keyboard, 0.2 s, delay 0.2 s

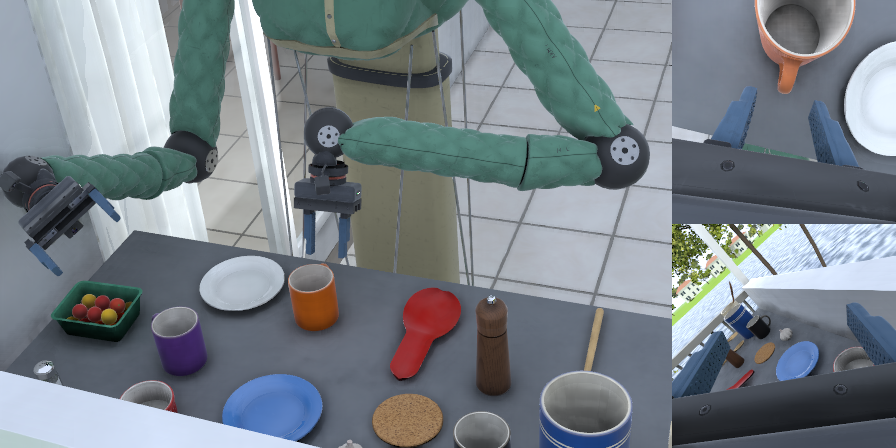R -490 875 1263, 60 7 -79, -75 39 -54, 110. L -134 1064 1441, -13 92 -37, -95 0 32, 50. Camera 1154, -6 57 82, 99 11 0

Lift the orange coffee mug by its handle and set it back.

R> s1 L> a2 r22 w3
